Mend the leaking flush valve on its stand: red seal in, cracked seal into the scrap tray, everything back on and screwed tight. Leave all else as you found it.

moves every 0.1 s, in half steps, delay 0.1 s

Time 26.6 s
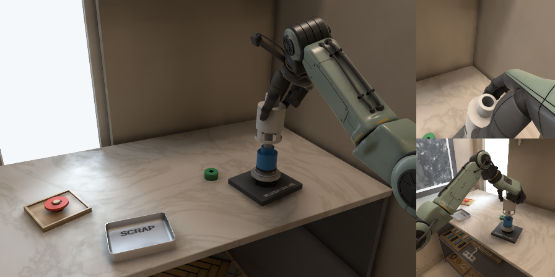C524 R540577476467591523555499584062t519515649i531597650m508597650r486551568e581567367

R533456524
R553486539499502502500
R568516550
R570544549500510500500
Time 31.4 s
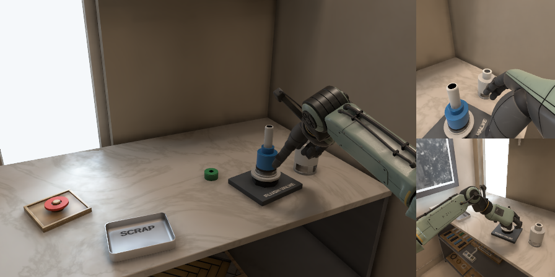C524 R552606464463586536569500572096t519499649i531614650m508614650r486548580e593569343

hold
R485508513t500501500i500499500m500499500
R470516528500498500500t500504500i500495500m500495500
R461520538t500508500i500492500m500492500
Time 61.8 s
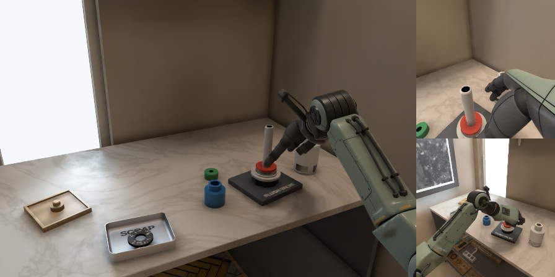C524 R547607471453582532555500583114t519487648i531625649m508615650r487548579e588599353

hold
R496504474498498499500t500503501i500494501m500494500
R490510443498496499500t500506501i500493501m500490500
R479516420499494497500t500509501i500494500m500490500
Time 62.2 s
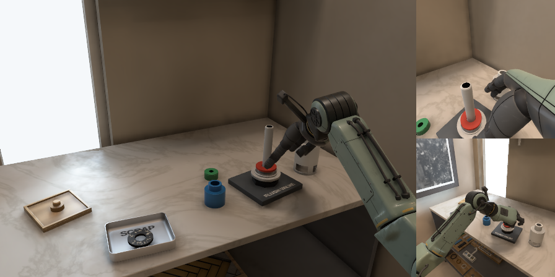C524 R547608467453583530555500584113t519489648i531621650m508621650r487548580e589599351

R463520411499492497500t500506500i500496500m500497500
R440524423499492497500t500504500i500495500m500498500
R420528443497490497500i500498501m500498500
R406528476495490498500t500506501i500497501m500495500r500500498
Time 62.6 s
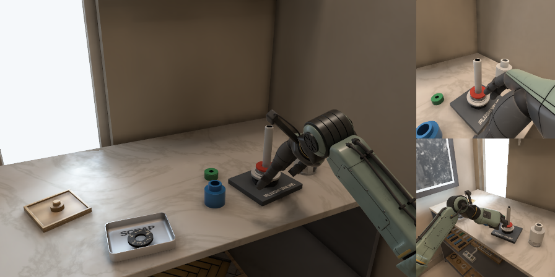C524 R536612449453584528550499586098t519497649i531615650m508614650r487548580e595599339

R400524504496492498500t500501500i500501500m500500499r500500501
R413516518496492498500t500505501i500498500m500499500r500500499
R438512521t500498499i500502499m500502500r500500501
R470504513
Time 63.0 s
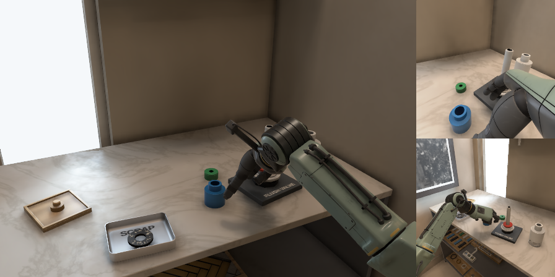C524 R517617450454586523545500589093t519501649i531614651m508612650r487548579e590599348

R492500503500498500500i500500499
Rt500499500m500501500
hold
R497502501t500503500i500497500m500498500
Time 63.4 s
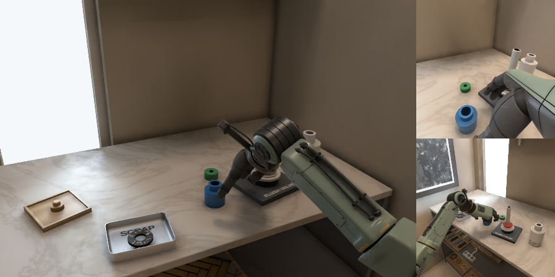C524 R515617451454586523544500590096t519498648i531614650m508613650r487548580e587599350

R489514506t500507500i500494500m500494500
R477526512t500510500i500491500m500491500
R469536517t500511500i500490500m500490500
R467540516t500511500i500490500m500490500
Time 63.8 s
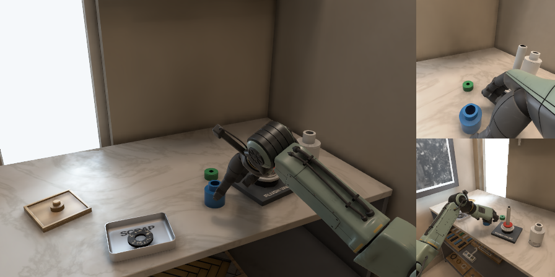C524 R511621452454586523544500590080t519507649i530606650m508606650r487548580e586599352

R472534514t500511500i500490500m500489500
R478524510t500510500i500489500m500489500
R489512506t500509500i500489500m500489500
Rt500509500i500495500m500495500
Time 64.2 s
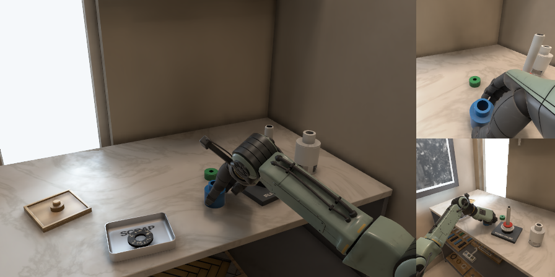C524 R505628455454586523544500590053t519520649i531592650m508592650r487548580e583599355

R500500500t500497500i500500501m500495500
Rt500504499i500498500m500497499r500500499
Rt501511498i499494499m500494498r500500496
Rt501520496i499491498m500493497
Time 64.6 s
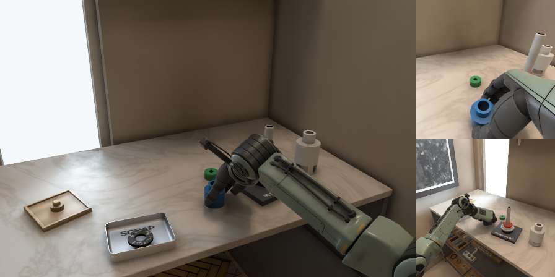C524 R505628455454586523544500590049t520521649i531589650m508588650r487549579e582599355

Rt501518497r500500496
Rt501519497i500491499m500490498r500500497
R500494500r500500497
R500474500r500501497
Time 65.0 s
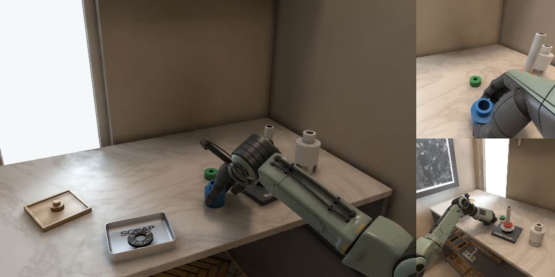C524 R505628455454586523544500590046t519523648i531588650m508588650r487549574e582599355

R502450501r500501497
R511430505500504500500
R521418512500508500500r500501497
R531412518500514500500
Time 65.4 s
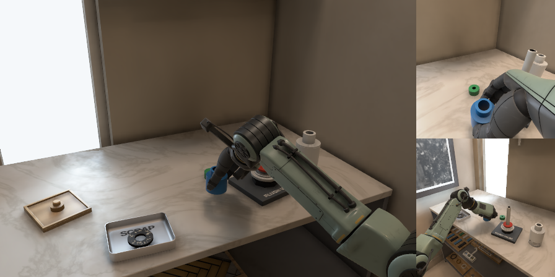C524 R507616456454585524546500589046t519523648i531588650m509588650r487550571e581598356

R542410523500518500500
R548410526500518500500r500501498
R548412526498520499500
R547414527499520497500
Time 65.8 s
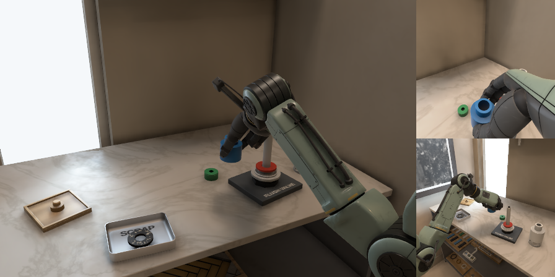C524 R516596461457585530557500582046t519523648i531588650m509588650r487551568e576597363

R549420528501520498500
R549440528500516500500
R551460529500510500500
R554482531
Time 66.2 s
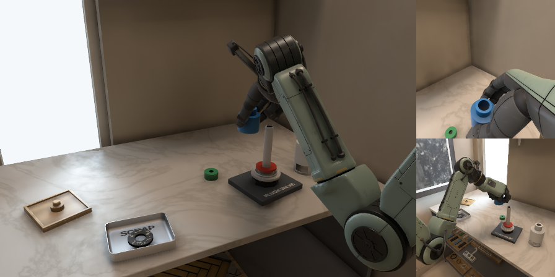C524 R527581468461585535567501574046t519523648i531588650m509588650r487551567e570594372

R554496531
R550504526
R540508522
R525506513
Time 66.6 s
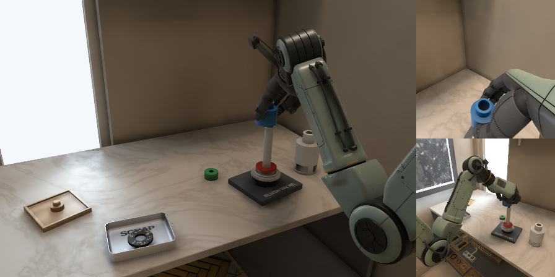C524 R538580474461585535568501573046t519523648i531588650m509588650r487551567e573594376

R507502503500502500500
hold
Rt503519497
R499500502501500498500
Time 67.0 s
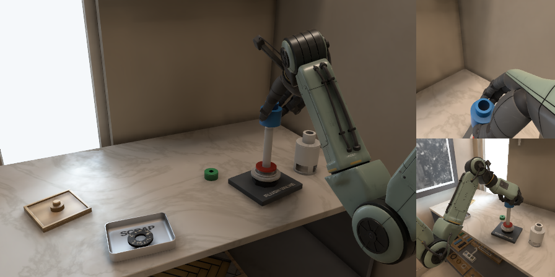C524 R540581475462585535568501573046t519523648i531588650m509588650r487551567e575594376

R499508502
R497516501
R498524499
R500534500
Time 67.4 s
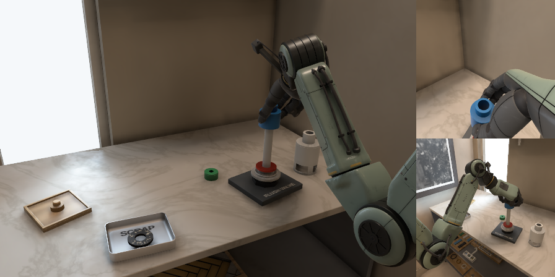C524 R540584475462586536568500573046t521523649i531588650m509588650r487551567e575594375

R500552500
R500568500
R499576502
R499574502
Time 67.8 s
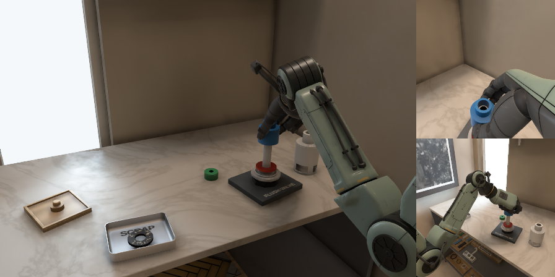C524 R540596475462586535568500573046t521523649i531588650m508588650r487551567e578596369

R500566500
R500558500
R500542500
R500524500t501519496
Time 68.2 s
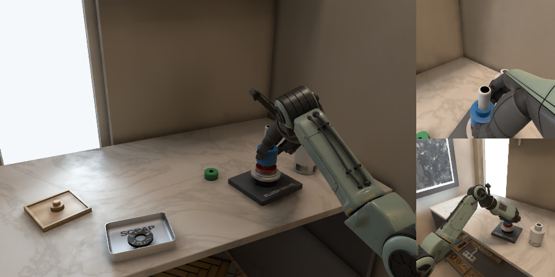C524 R540610475462586535568500573046t520523649i531588650m508588650r487551567e582598362

R500510500
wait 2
Rt500510499i499495499m500495499
R499498502t500500501i500499500m500499500
Rt500499500i500501500m500501500
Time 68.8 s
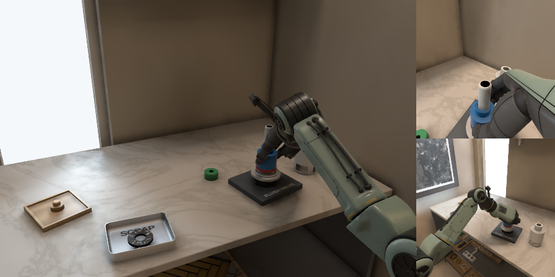C524 R540612475462585536568500573047t520522649i531588650m509588650r487551567e583598361

hold
R500500500t501500499i500502500m500501500
Rm500501500
Rt500496500i500505500m500506500r500500501
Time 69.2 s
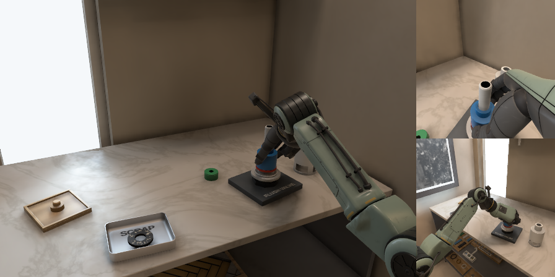C524 R540612475462586536568500573051t520520648i531590650m509590650r487551567e583598361

Rt500492500i500508500m500509500r500498506
Rt499490500i500510500m500510500r500497508
Rt500490500i500511500m500510500r500497508
Rt500495500i500504500m500505500r500499506
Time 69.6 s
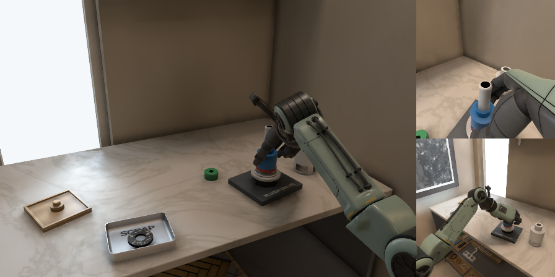C524 R540612475462585536568500573069t520511648i531599650m509600650r487549574e583598361

R512494488t500501501m499500500r500500504
R530484472t500499500i499501500m500501500r500501503
R547476458t500495500i500506500m500505500
R558472449t500491500i500509500m500509500r500500501
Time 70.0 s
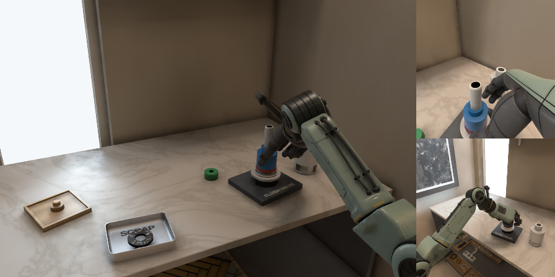C524 R544609471462585536568500573076t520508649i531603650m508603650r487548579e584598358

R565478461498506499500t500489500i500510500m500510500
R571488488495512496500t500489500i500510500m500511500
R577492519492518492500t500490500i500510500m500510500
R583494546491522491500
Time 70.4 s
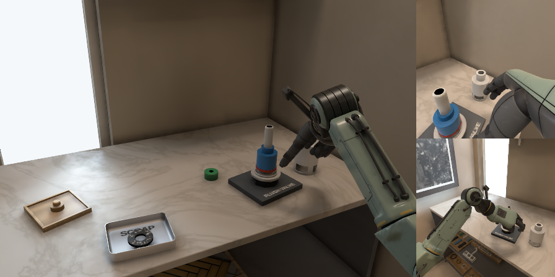C524 R560605465466587536573500569103t519494649i531617650m508617650r487548580e589599351

R579494568490522493500
R573494583492522494500
R556496580494518493500
R541496566496512494500
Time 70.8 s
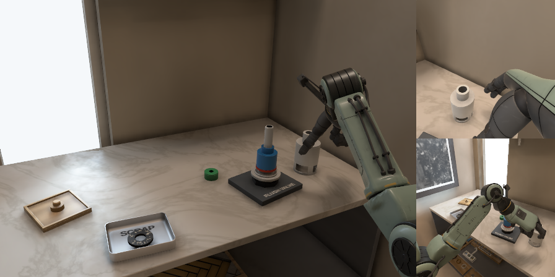C524 R577604480475590535583501556112t519490648i531621650m508621650r487548580e586597365

R522496543498508495500
R510498517
hold
hold
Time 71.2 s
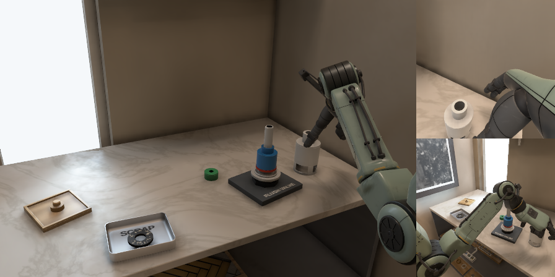C524 R581604488479592534585500553112t519490648i531621650m508621650r487548580e585595375

R497502503t500501501i500501500m500501500
R490516517t500506501i500497500m500497500
R482530531t500509501i500493500m500494500
R474538539t500510500i500491499m500491499
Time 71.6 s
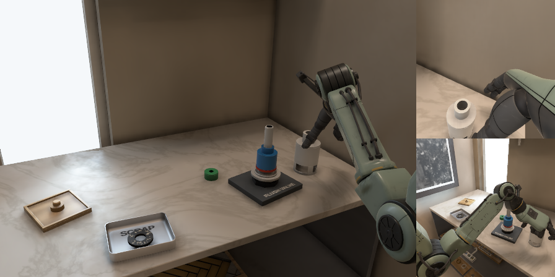C524 R580607490479592534585500553108t519493649i531619651m508620650r487548580e584595376

R472540542i500491499m500490499
R477536538502500501500t500504498i500491500m500489500
R483526528t500503498i500490500m500489500
R492514514t500506499i500490500m500489500
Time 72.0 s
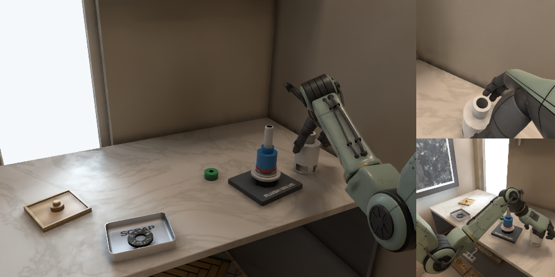C524 R574615499479591534585500552085t520503649i531607650m508606650r487548580e582593380

Rt500509500i500489500m500489500
R500500500t500510500i500495500m500495500
Rt500511500i500495500m500495500
Rt500503500i500498500m500498500
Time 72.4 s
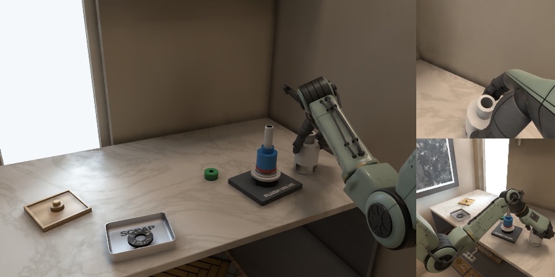C524 R573616500479591535585500552065t520512648i531596650m508596650r487548580e582593381

Rt500509500i499494500m500494499r500500497
Rt501517499i499491499m500491498r500500496
Rt501518499i499491499m500491498
R498496499t501520498i499489499m500489498r500500496
R500474500t501520498
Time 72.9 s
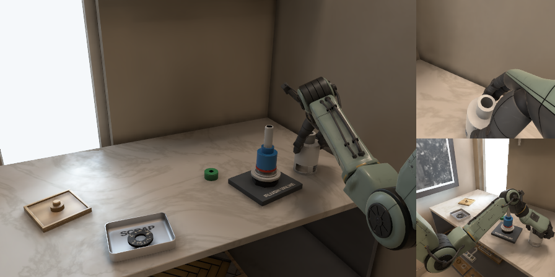C524 R573616500479591535585500552063t520513649i531594650m508595650r487548576e582593381

R500448500r500500497
R496434498500496500500r500501497
R492430494500490500500
R482422487500476500500t501521498r500501497
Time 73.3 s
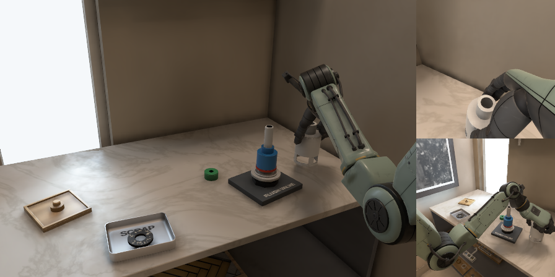C524 R573607500478591535585500553062t520513649i531594650m508594650r487549572e581592384

R473412481500464500500
R469406477498456499500r500501497
R463406475497452501500
R460412476499452502500
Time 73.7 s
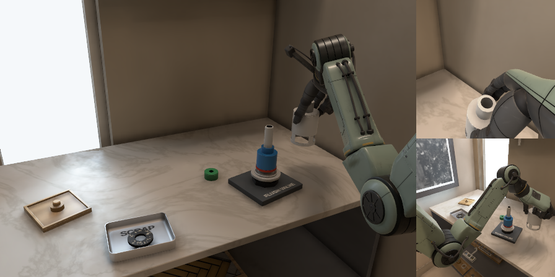C524 R567588495471591528569499572062t519513649i531594650m508594650r487550569e581590388

R460420476499450502500r500501499
R460432476500450500500
R460446476500456500500
R459470473497470501500
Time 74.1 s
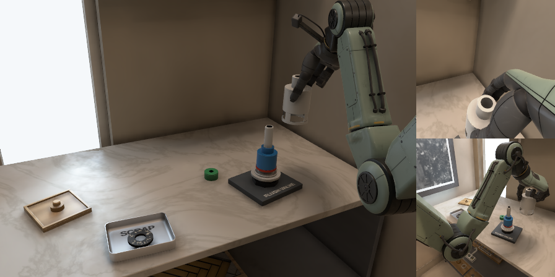C524 R558570489463591516538499592062t519513649i531594650m508594650r487551567e582586396

R456488472497482501500
R449500466499492502500
R446508463
R452510465
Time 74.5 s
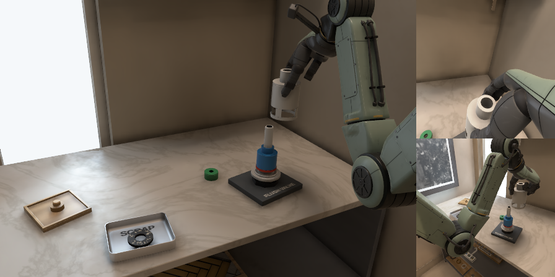C524 R548566482461591510523500597062t519513649i531594650m508594650r487551567e579585397

R460508471
R477506483
hold
hold
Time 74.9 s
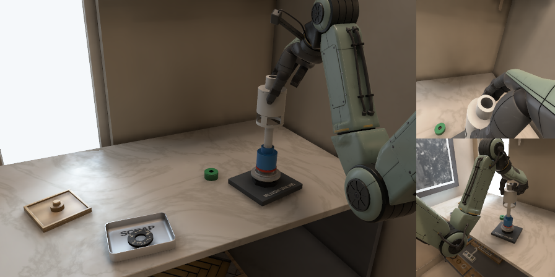C524 R540568476461591510523500597062t519513649i531594650m508594650r487551567e576587392

hold
R501516503
R501534503
R502550501
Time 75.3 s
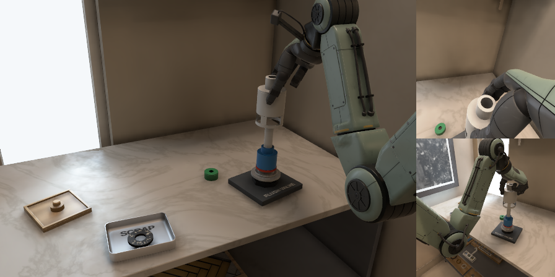C524 R540570476460591509523500597062t519513649i531594650m508594650r487551567e576588392

R503562499
R501566498
R500566500
R500566500
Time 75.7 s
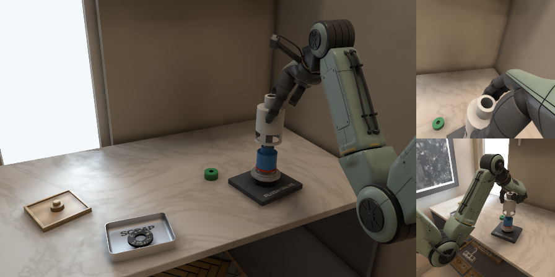C524 R540583477460591509523500597062t519513649i531594650m508594650r487551567e579592383

R500566500
R500564500
R501562498
R500546500
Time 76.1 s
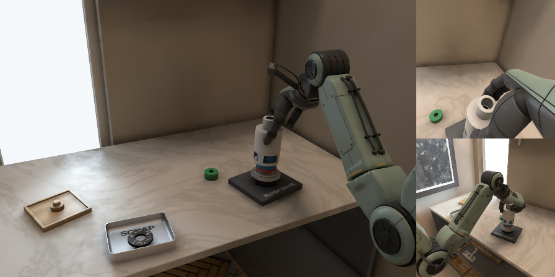C524 R540597477460591509523500597062t520512649i531593650m508594650r487551567e582595374

R500528500
R501512498
hold
hold
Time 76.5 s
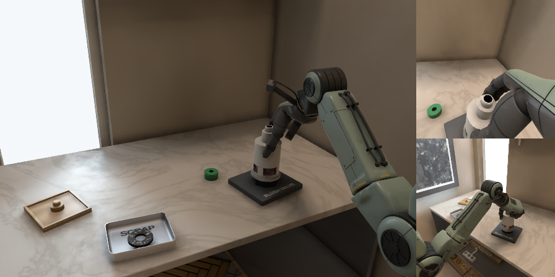C524 R540604476460591509523500597062t520512649i531593650m508594650r487551567e583596370

Rt501516499i499493499m500493499
R500498500t500505500i500498500m500497500
Rt500499500i500501500m500501500
hold
Ri500501500m500501500
Rt500499500i500501500m500501500
Rt500497500i500503500m500503500
